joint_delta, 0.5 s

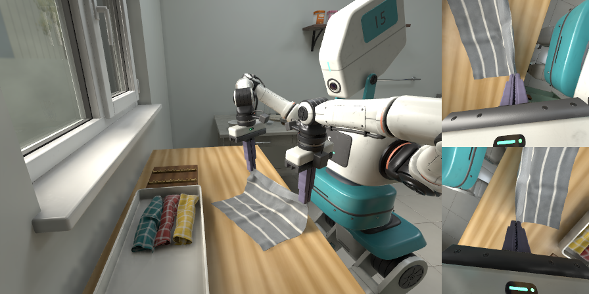R joints 127 41 -107 116 -54 86 -37, 337 -141 113, -12 4 -99, 95 29 -10, 2. L joints 130 38 -101 130 -52 77 12, 265 94 112, -8 -10 -99, -95 -29 10, 2. Torso joints 212. Base. Camera 633 606 485, -22 -91 -34, -97 24 -1

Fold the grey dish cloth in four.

R487490497484469483493498 L492500486493464501493498 B500500500
